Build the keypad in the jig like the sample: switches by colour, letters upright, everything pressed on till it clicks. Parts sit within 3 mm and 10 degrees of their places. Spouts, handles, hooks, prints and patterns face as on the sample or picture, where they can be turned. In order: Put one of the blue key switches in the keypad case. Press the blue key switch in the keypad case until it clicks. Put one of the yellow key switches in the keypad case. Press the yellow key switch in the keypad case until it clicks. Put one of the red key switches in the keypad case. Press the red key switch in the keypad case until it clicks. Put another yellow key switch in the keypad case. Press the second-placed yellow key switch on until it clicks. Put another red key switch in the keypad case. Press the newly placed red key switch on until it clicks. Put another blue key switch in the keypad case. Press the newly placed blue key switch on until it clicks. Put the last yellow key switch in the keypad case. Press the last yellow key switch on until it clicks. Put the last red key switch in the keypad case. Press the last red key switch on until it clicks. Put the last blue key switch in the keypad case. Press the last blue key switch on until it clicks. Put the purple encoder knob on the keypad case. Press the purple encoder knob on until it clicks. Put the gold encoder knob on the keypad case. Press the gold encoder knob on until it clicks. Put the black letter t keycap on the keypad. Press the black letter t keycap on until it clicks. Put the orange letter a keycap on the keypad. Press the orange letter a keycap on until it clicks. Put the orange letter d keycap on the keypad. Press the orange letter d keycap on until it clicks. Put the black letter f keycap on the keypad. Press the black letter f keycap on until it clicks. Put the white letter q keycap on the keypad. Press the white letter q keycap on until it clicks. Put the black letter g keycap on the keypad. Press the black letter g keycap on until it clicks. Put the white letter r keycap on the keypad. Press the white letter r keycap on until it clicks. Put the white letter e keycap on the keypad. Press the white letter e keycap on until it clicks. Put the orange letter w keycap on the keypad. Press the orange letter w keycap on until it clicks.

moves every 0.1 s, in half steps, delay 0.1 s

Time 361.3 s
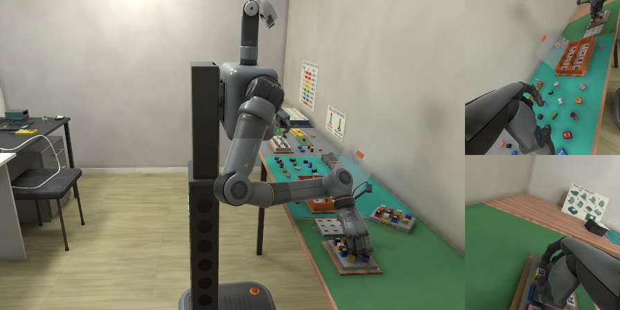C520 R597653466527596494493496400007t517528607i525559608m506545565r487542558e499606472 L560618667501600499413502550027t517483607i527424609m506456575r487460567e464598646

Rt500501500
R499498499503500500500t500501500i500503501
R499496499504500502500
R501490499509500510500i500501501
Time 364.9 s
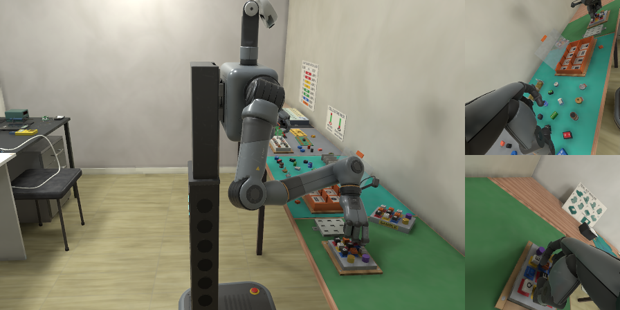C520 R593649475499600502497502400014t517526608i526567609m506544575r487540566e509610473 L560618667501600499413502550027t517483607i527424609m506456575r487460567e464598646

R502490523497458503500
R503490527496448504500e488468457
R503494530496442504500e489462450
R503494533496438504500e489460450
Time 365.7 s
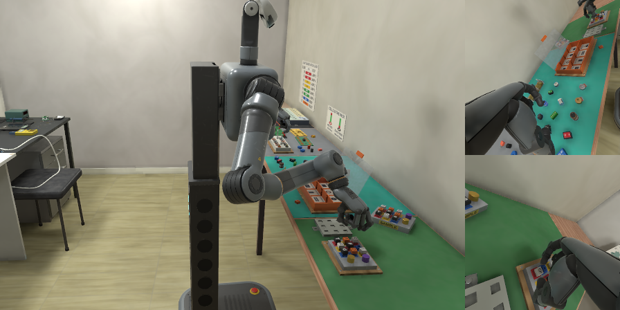C520 R594645488497600492574497433014t517525607i526568609m506544575r487540566e506594453 L560618667501600499413502550027t517483607i527424609m506456575r487460567e464598646

R495496539496440501500e502450460
R488498546494438500500e502450463
R479500551494438500500e503450468
R475502556496440501500e507454472
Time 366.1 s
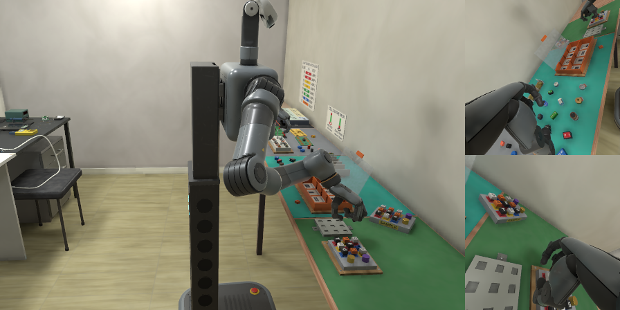C520 R592645496500599487595496468014t517525607i526568609m506544575r487540566e506586447 L560618667501600499413502550027t517483607i527424609m506456575r487460567e464598646

R471502560496438501500e511456474
R471502560494438500500e515460475
R471502560496438498500e519464480
R471502560496438498500e522468483
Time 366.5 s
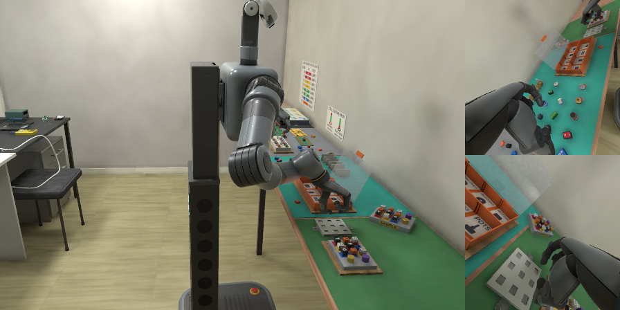C520 R585645511508598484598495521014t517525607i526568609m506544575r487540566e510575440 L560618667501600499413502550027t517483607i527424609m506456575r487460567e464598646

R471504560496438498500e528474486
R471502560497440497500e532478487
R471502560497440497500
R472502558497438497500
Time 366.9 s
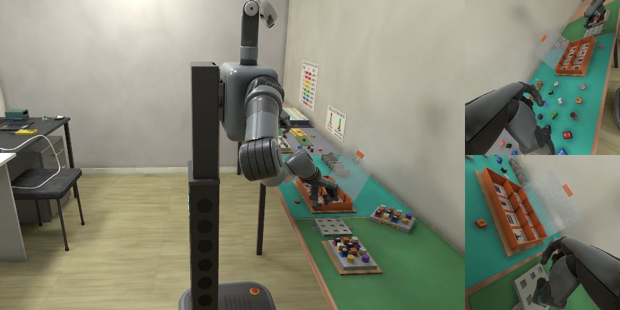C520 R579645522516598486581495558014t517525607i526568609m506544575r487540566e514571438 L560618667501600499413502550027t517483607i527424609m506456575r487460567e464598646

R472502558497438497500
R472502558499438496500
R472504558499438496500
R475508558499440496500
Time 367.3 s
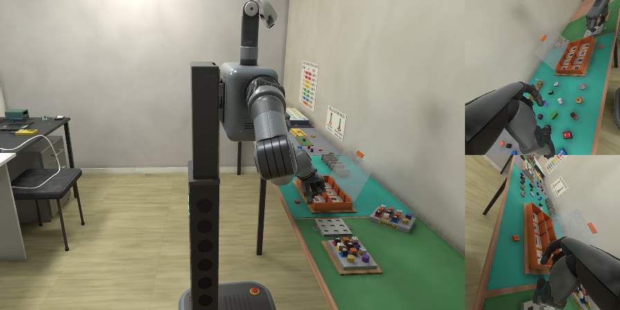C520 R572646537525597495541494591014t517525607i526568609m506544575r487540566e526570437 L560618667501600499413502550027t517483607i527424609m506456575r487460567e464598646

R478512558500438497500
R479516557500438497500
R482518557502438496500
R483522556502444496500
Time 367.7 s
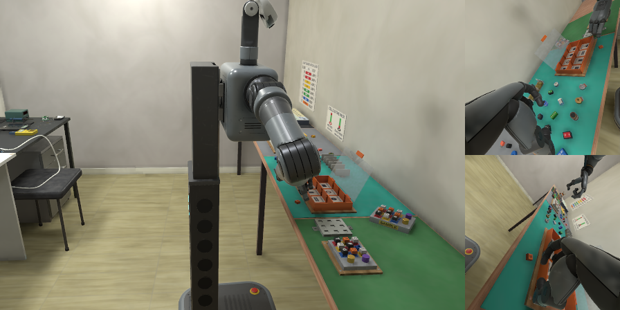C520 R567649548528596506501494600014t517525607i526568609m506544575r487540566e537572439 L560618667501600499413502550027t517483607i527424609m506456575r487460567e464598646

R488524552500450497500
R494528541500464500500
R499532528501480501500
R501526516501492501500
